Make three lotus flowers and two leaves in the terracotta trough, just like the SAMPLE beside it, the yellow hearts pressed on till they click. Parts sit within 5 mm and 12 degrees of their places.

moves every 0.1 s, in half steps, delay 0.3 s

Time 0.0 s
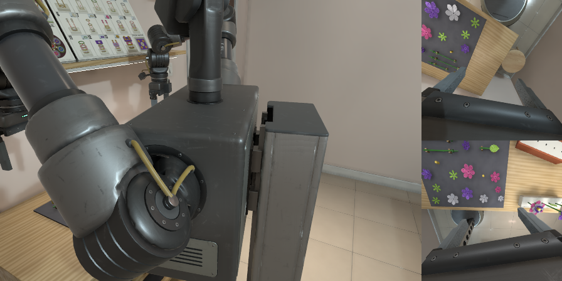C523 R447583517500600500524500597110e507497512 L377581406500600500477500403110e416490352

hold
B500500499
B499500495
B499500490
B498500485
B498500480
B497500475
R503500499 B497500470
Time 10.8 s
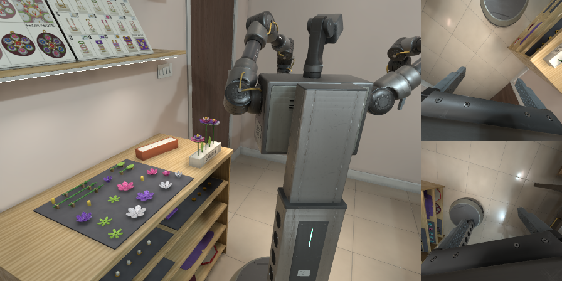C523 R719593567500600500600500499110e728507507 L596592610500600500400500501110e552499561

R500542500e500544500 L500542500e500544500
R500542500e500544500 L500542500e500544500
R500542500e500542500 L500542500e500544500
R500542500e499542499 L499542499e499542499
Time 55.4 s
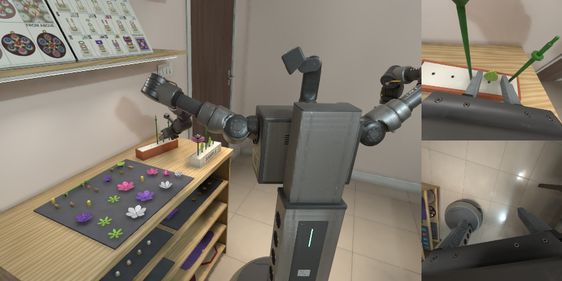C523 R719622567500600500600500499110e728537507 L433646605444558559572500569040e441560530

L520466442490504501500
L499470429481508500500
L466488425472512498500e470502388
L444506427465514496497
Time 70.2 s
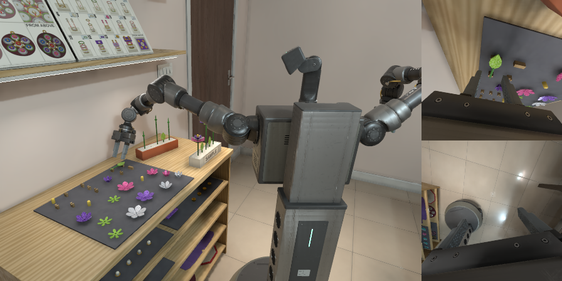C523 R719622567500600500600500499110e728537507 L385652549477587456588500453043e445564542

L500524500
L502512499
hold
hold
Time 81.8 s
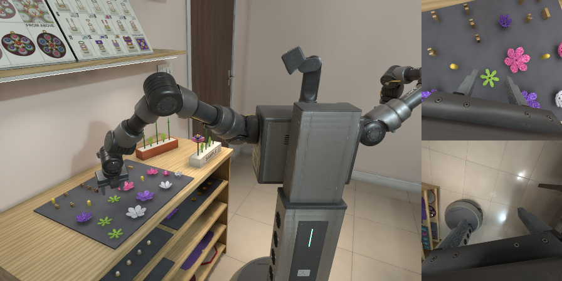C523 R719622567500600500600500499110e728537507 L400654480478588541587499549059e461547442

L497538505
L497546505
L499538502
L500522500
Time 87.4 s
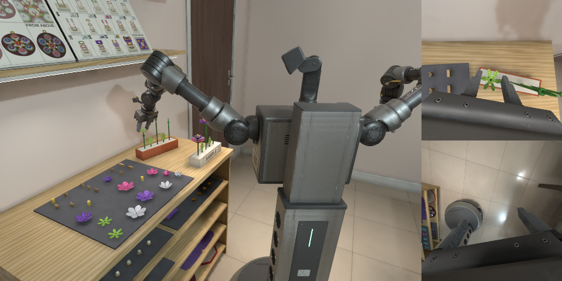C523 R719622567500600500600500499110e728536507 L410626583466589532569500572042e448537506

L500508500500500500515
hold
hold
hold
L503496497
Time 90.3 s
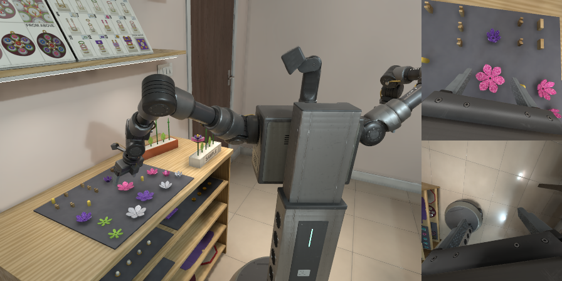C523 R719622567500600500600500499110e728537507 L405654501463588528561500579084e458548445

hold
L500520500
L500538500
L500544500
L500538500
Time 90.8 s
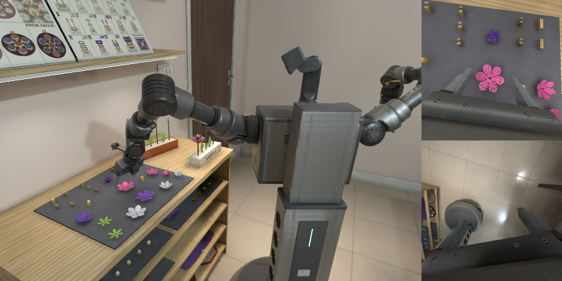C523 R719622567500600500600500499110e728537507 L405655501463588528561500579084e457549445

L500522500500498500500
hold
hold
L500498500500500500497
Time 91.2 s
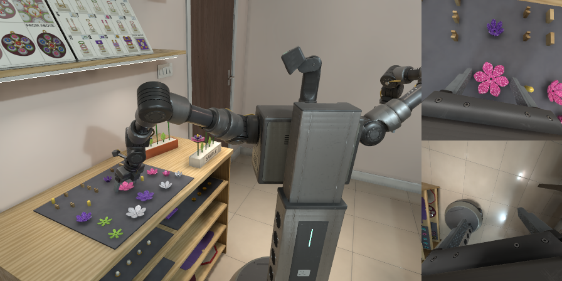C523 R719622567500600500600500499110e728537507 L405662501463588528561500579084e454554445

L500500500500500500496
L499500498500500500497
hold
L500500500500500500497
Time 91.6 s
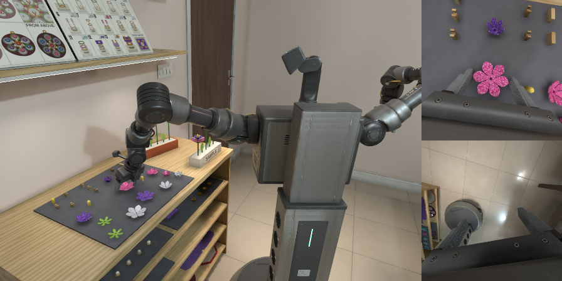C523 R719622567500600500600500499110e728537507 L405662501463588528561500580080e454554445

hold
L500500500500500500497
hold
L500496500
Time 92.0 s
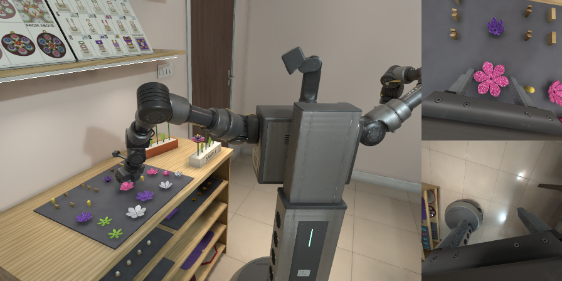C523 R719622567500600500600500499110e728537507 L405662501463588528561500580076e454554445

L500482500500500500497
L499462504500502500500
L501448525500506500500
L502444547498512499497
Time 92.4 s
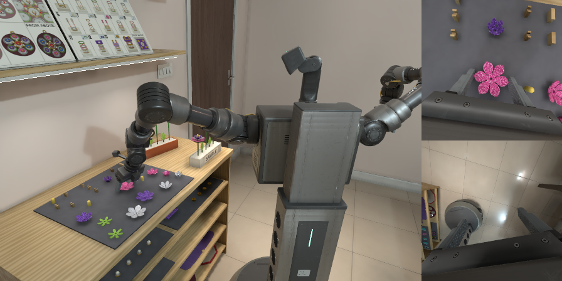C523 R719622567500600500600500499110e728537507 L405662501463588528561500580073e454554445

L505452576498520499500
L506464594498524499500
L511466603499526498497
L513460598499528498500
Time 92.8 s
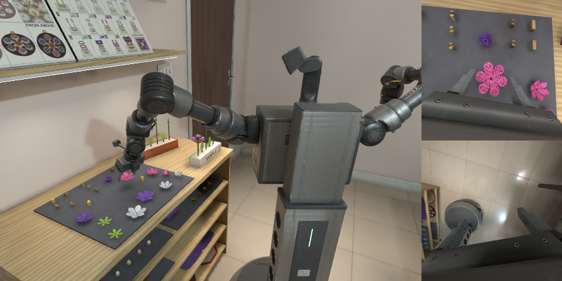C523 R719622567500600500600500499110e728537507 L406651507465589529565501576070e456547448

L515452598502528499500
L517450595502528499497
L517448595502528499500
L517448595502528499500
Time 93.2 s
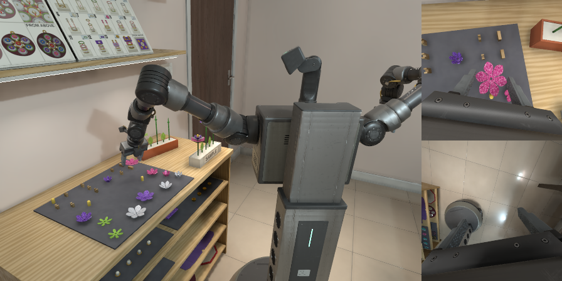C523 R719622567500600500600500499110e728537507 L408644528472589535578501562068e452543459

L517448595502526501497
L518450593502526501500
L517450589502526501500
L514456579502524501497
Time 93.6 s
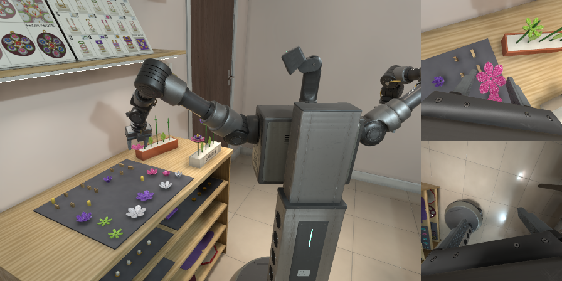C523 R719622567500600500600500499110e728537507 L412633547479589540589500546065e450540469

L506474561502516499500
L500494542502508499500
L498502521502502499497
hold
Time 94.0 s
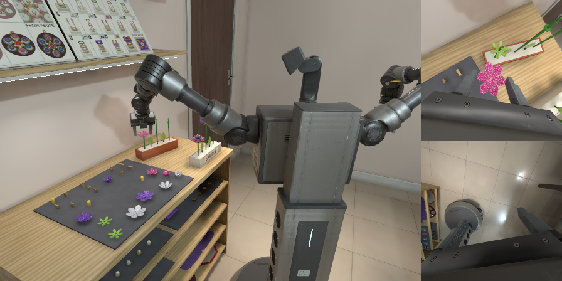C523 R719622567500600500600500499110e728537507 L415623566486589544596500529062e448538481

hold
hold
L500500500500500500497
L497500511
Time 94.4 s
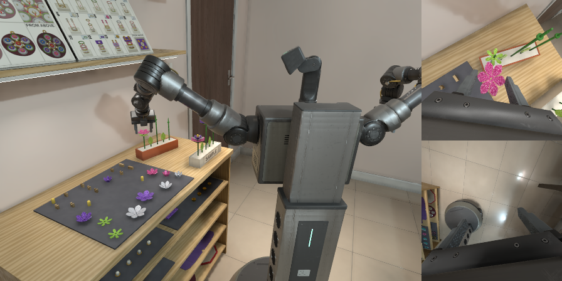C523 R719622567500600500600500499110e728537507 L415624569487588545596500528060e447538483

L490502528
L485502546
L484502555500500500497
L485502553
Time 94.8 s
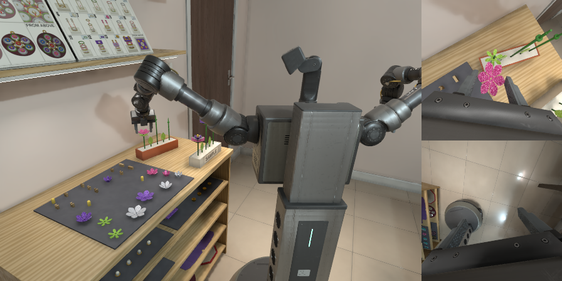C523 R719622567500600500600500499110e728537507 L414624570487588545596500528058e447539483

L489504539
L492504521
L497504509501500502497
L499506502
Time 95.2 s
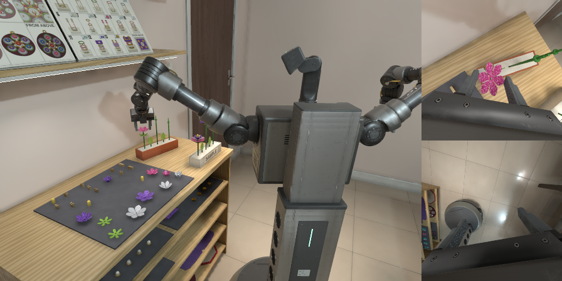C523 R719622567500600500600500499110e728537507 L411624580487589545596500528056e444541493

L501508502
L500508500
hold
L500500500500500500497
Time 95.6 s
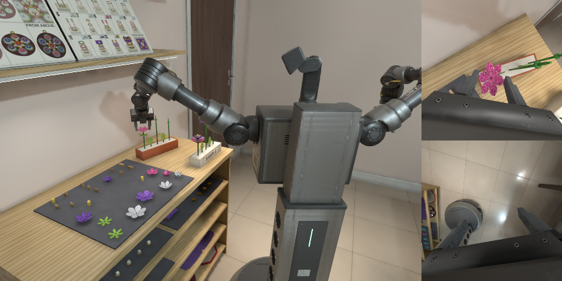C523 R719622567500600500600500499110e728537507 L411625582487588545596500528055e444542496

L502498499500500500496
L502498499500500500508
L500500500500500500508
L500504500
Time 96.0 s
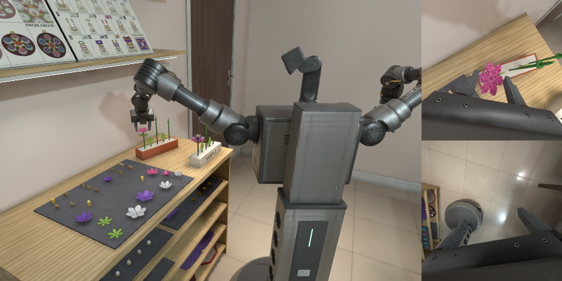C523 R719622567500600500600500499110e728537507 L411626582487588545596500528053e443542496

L500506500500500500532
L499506498
hold
L500500500
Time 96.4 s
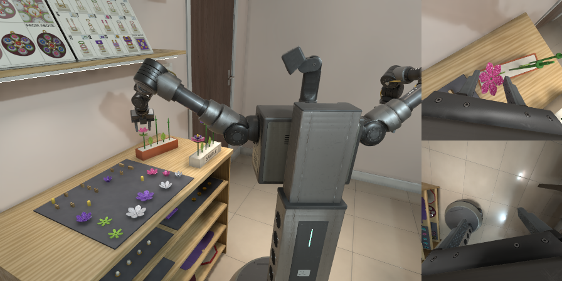C523 R719622567500600500600500499110e728537507 L411627582487588545596500528052e443542496

hold
hold
L501498498
L505490484
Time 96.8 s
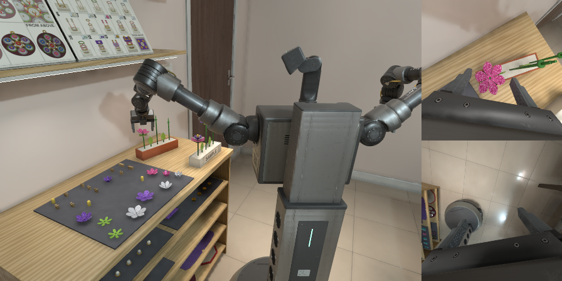C523 R719622567500600500600500499110e728537507 L411627582487588545596500528084e443543496

L512480465500502500500
L523484439502510499500
L535498418501522498497
L544518411501532498500
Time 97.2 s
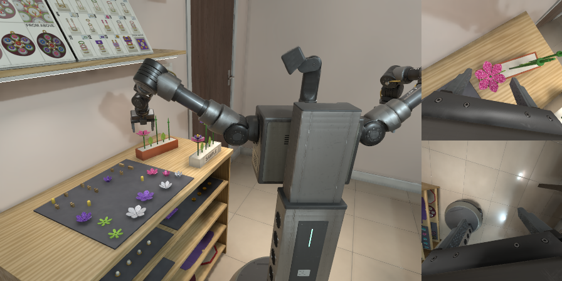C523 R719622567500600500600500499110e728537507 L411626580487588545596500528084e443542495

L546530411501536498497
L548538412501538498500
L546536413501538498497
L548536410501540498500
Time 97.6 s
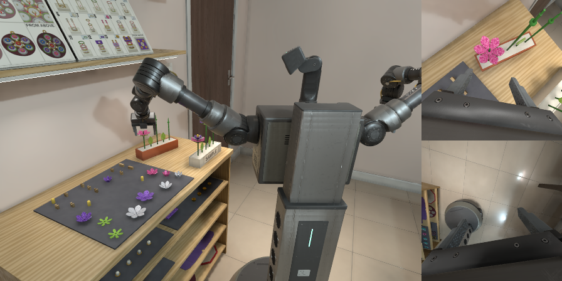C523 R719622567500600500600500499110e728537507 L419627564495588548599499512078e446540480

L549536408503540497497
L548538406503538497500
L547536408505538496497
L549536408505538496500
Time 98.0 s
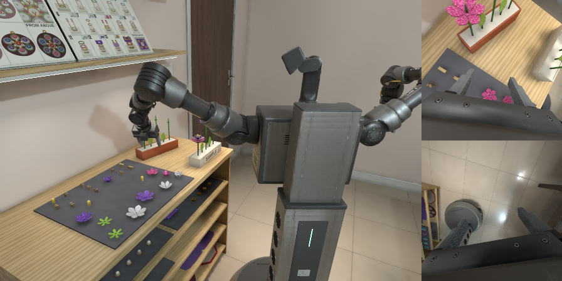C523 R719622567500600500600500498110e728537507 L428634546509587548599498484072e450542465

L549536408506538498497
L548534406506538498500
L547532406508538498497
L546530411508536498500
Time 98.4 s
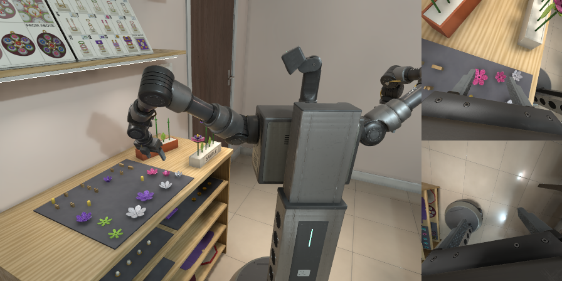C523 R719622567500600500600500499110e728537507 L438642527524585547591497458066e455543454

L542530420508532498500
L529530445504522499500
L514530471502512499500
L505520490500506500500
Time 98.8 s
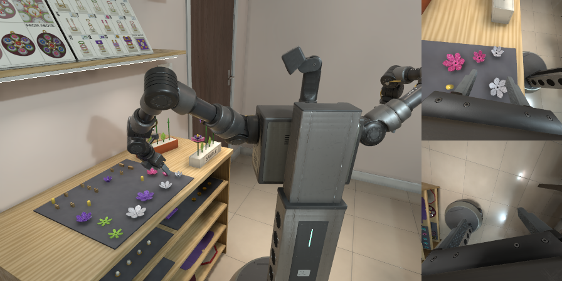C523 R719622567500600500600500499110e728537507 L447648508537582544577500437063e459544448

hold
hold
L500500500
hold
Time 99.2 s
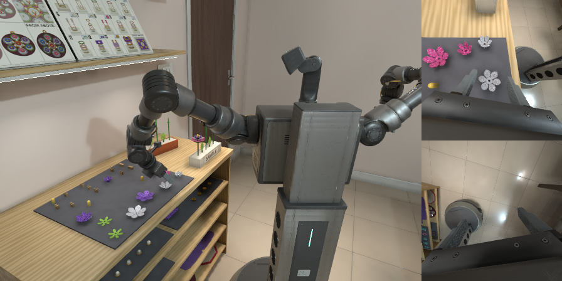C523 R719622567500600500600500499110e728537507 L450653502541581543572501430063e459546447

L498510501
L498528501
L498538501
L499538498
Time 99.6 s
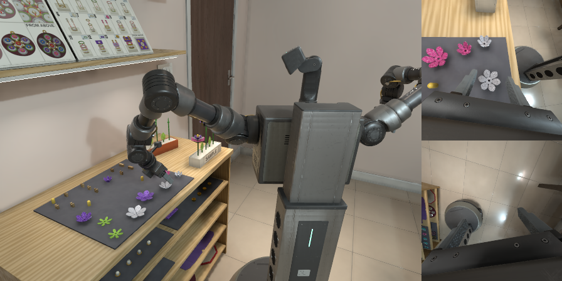C523 R719622567500600500600500499110e728537507 L451653502541581542572500430063e458545447

L500526500
L502512499
hold
L500500500
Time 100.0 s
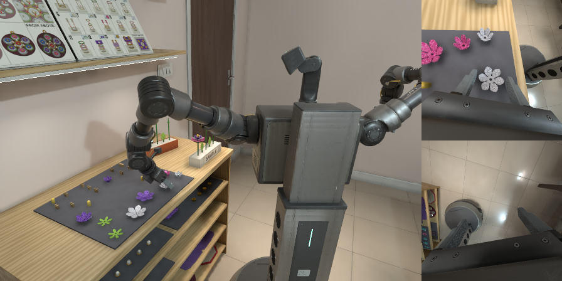C523 R719622567500600500600500499110e728537507 L450661502541581542572500430063e455550447

L500500500500500500497
hold
L500500500500500500497
hold
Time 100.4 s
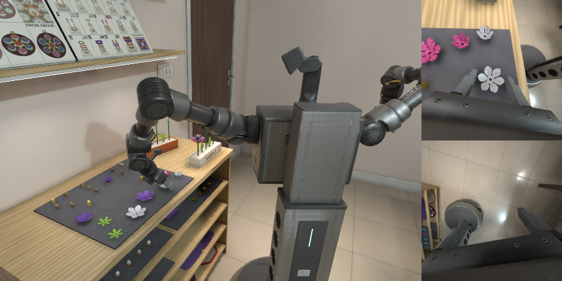C523 R719622567500600500600500499110e728537507 L450661502541581542572500430063e454551448

L500498500500500500497
hold
L500500500500500500497
hold
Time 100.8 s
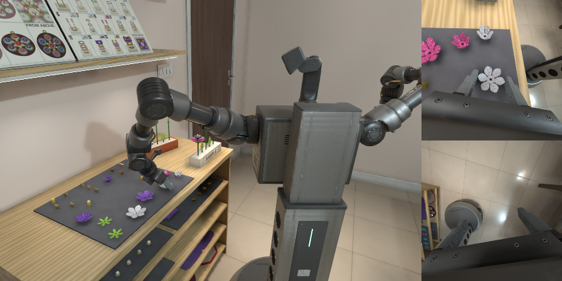C523 R719622567500600500600500499110e728537507 L450661502541581542572500430056e454551448

L500490500
L500472500500500500497
L493452511500498500500
L482440529499494498500
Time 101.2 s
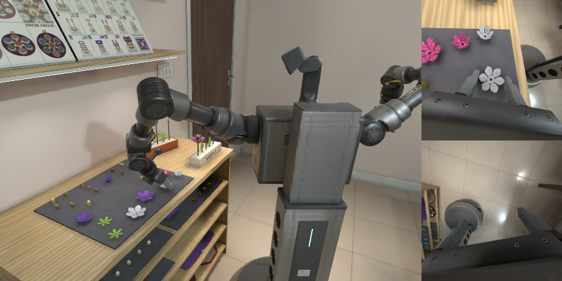C523 R719622567500600500600500499110e728537507 L450661502541581542572500430054e454551448

L466444552498488499497
L451458573498484499500
L445466586499482498500
L442464589500480500497
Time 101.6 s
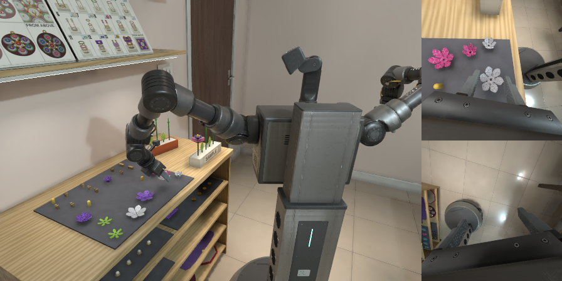C523 R719622567500600500600500499110e728537507 L448651506540581543574500432051e457546448

L444460589500480500500
L447456587501480502500
L449456585501480502497
L447456585501480502500
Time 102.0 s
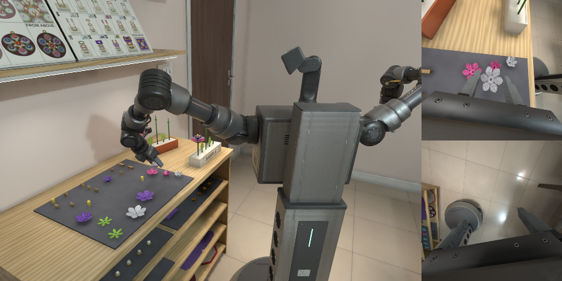C523 R719622567500600500600500499110e728537507 L437644523534581547582498443048e454546453

L444456584502480501500
L445456586502480501497
L447456585502480501500
L447458585501478502500
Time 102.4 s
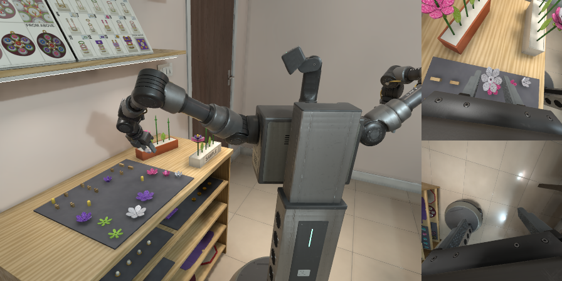C523 R719622567500600500600500499110e728537507 L426635541527582551589499454046e449546460

L446462583500480500500
L449468580502482499497
L462480568502486501500
L480494552502490501500
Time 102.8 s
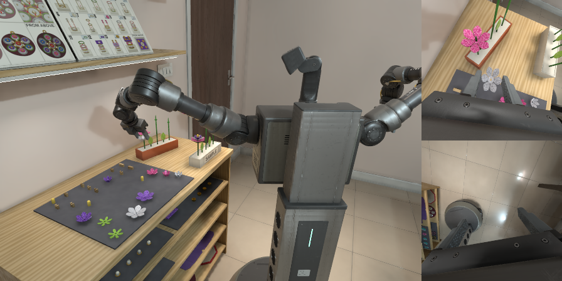C523 R719622567500600500600500499110e728537507 L415626558519582555595500468044e445547470

L493502531
L500502513500498500497
L501500502
hold
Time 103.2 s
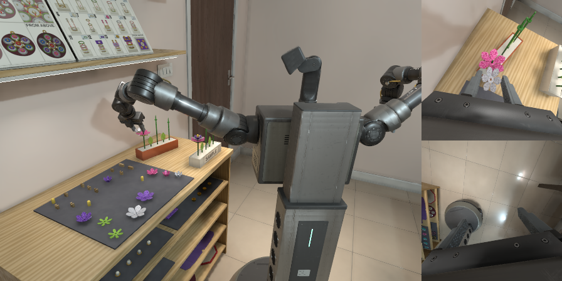C523 R719622567500600500600500499110e728537507 L409623571514581557597499476042e441549481

hold
L504500513
L507500529501500502497
L509502541500500500496
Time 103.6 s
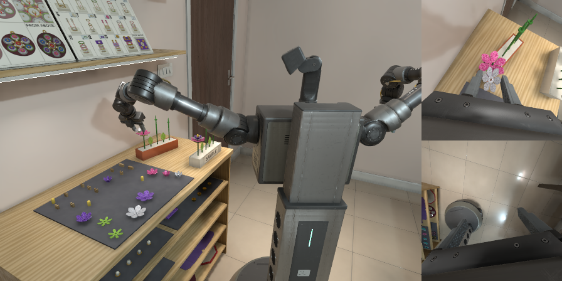C523 R719622567500600500600500499110e728537507 L409623572514581557597500477040e440550482

L509504543500500500508
L509504535500500500508
L505504524
L504504511502500499508
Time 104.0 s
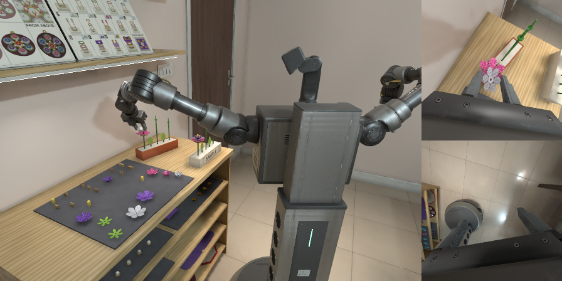C523 R719622567500600500600500499110e728537507 L410623578514581557597500476039e439550485

L502506506
L501508502
L500508500
hold
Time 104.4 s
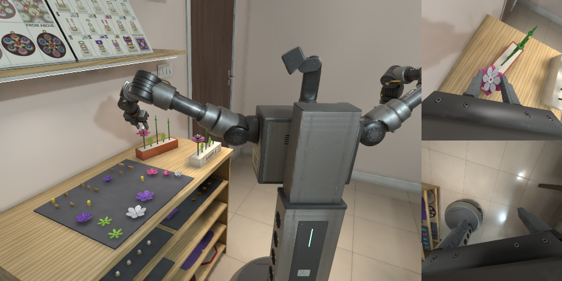C523 R719622567500600500600500499110e728537507 L411624582514581557597500476038e438551489

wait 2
L500502500
L500506500500500500526
L500506500
hold
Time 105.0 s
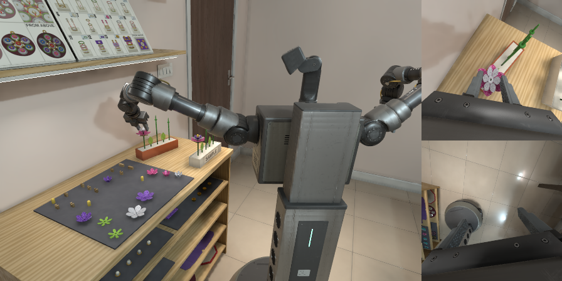C523 R719622567500600500600500499110e728537507 L411625583514581557597500476037e438552489

hold
hold
hold
L499498496
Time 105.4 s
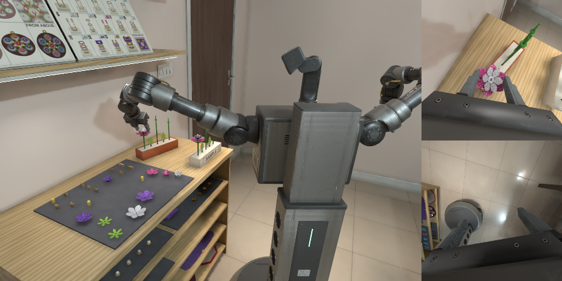C523 R719622567500600500600500499110e728537507 L411626583514581557597500476059e438553489

L496488480
L490480461
L479490433498500501500
L469512411496500501497
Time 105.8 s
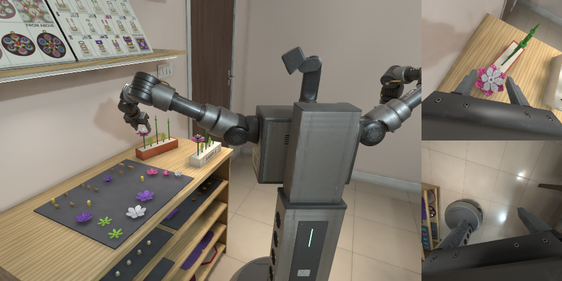C523 R719622567500600500600500499110e728537507 L411626582514581557597500476063e438553489

L459532400494500502500
L454546399492498502500
L454552399492498500497
L457550400492498500500e499518469
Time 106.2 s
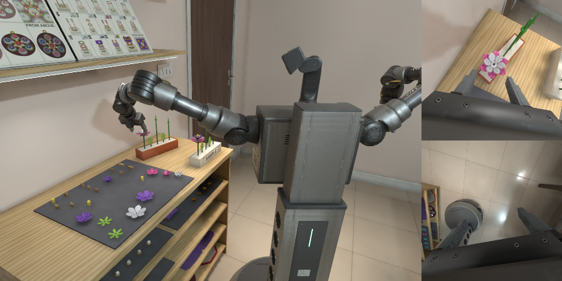C523 R719622567500600500600500499110e728537507 L407625570514581557597500476063e440550482

L456548398492498502497
L457548400492498502500
L454550399492498502497
L454548399492498502500
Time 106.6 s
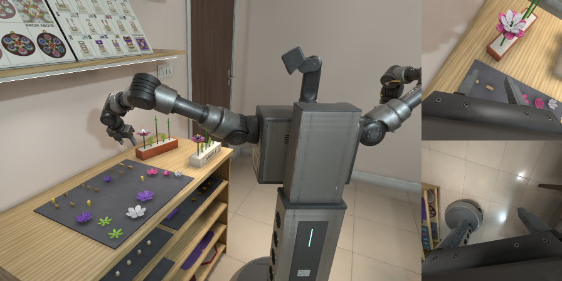C523 R719622567500600500600500499110e728537507 L398635550512584553597500478057e441553474

L457546402492498502497
L462542411492498502500
L475540439494498500497
L486534469
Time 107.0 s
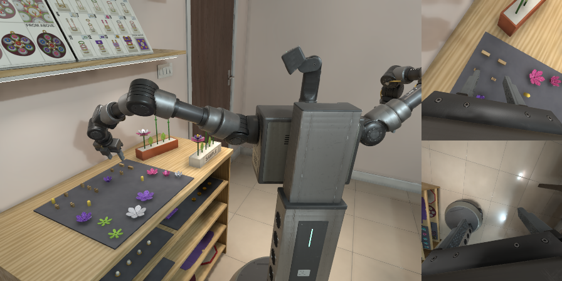C523 R719622567500600500600500499110e728537507 L388644529510587549598500479051e440557470

L495522491
hold
L500500500
hold
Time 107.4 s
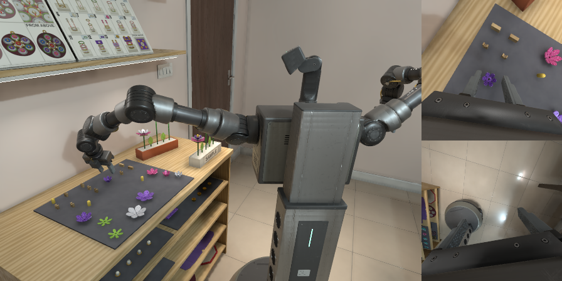C523 R719622567500600500600500499110e728537507 L383653516510588546598499480045e438562469

hold
L500514500
L502526499
L502532499
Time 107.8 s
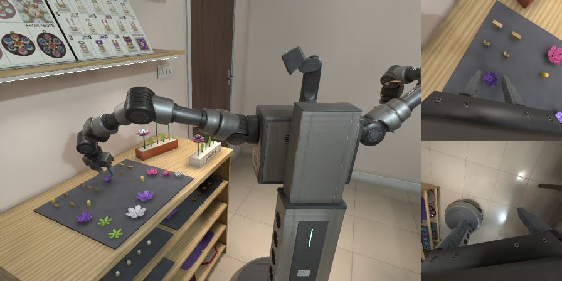C523 R719622567500600500600500499110e728537507 L382654515510588546598500480045e438562469

L500526500
L500516500
hold
hold
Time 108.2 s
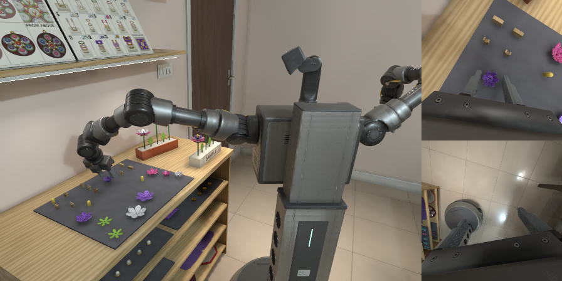C523 R719622567500600500600500499110e728537507 L383658515510588546598500480045e437565469

L500500500501500502497
L500500500501500502496
L500500500500500500500
L500498500500500500497
